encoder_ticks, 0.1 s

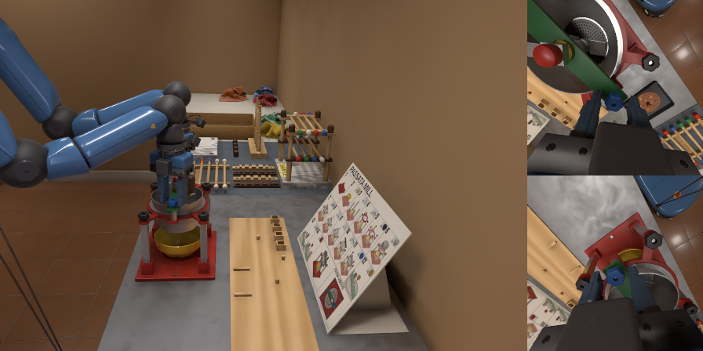R joints -24 27 83 0 -110 145, 543 -9 229, 0 0 -100, -86 52 0, 40. L joints -5 23 89 0 -112 -145, 564 177 229, 0 0 -100, -51 86 0, 40. Torso joints 824. Base. Camera 553 -977 683, 21 90 -37, 98 -21 4
1774,2352,2991,2048,799,3701,40,1996,2312,3056,2048,776,400,40,824,0,0,2048

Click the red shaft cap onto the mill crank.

1778,2371,2996,2048,774,3680,34,2003,2324,3067,2052,757,406,43,824,0,0,2048
